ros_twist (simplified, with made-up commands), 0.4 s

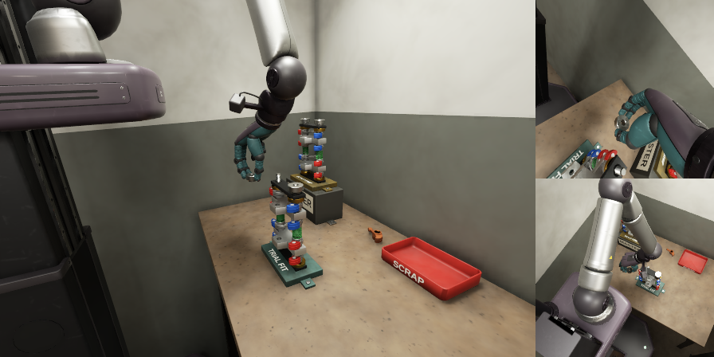R 326 40 203, 1 1 -100, -37 93 0, 25, tips 15 27 124, 23 66 125, 6 67 126, -10 42 56, -22 42 51. Base. Camera 165 -512 372, 33 89 -30, 93 -36 -6

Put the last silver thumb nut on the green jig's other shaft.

twist: {linear: {x: 0.085, y: -0.076, z: 0.060}, angular: {x: 0.00, y: -0.01, z: 0.46}}
gripper: {position: 0.010}
thumb: {thumb_x: 0.000, thumb_y: 0.000, thumb_z: 0.000}
index: {index_x: 0.000, index_y: 0.000, index_z: 0.000}
middle: {middle_x: 0.000, middle_y: 0.000, middle_z: 0.000}
ring: {ring_x: 0.000, ring_y: 0.004, ring_z: -0.001}
little: {little_x: 0.000, little_y: 0.000, little_z: 0.000}
cmd_vel: {linear: {x: 0.000, y: 0.000}, angular: {z: 0.000}}
